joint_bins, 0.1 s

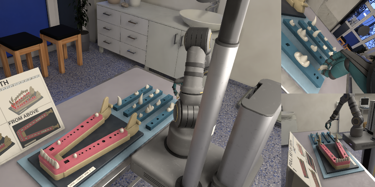R joints 48 20 -25 120 63 51 -120, 278 -311 901, 0 -1 -100, 100 6 0, 9, tips 13 29 104, 20 49 106, 6 51 105. Torso joints 537. Base. Camera -247 708 1608, 51 -67 -54, -77 -64 7

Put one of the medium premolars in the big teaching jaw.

122 123 133 128 118 137 123 0 128 128 128 128 128 128 128 128 128 128 128 128 128
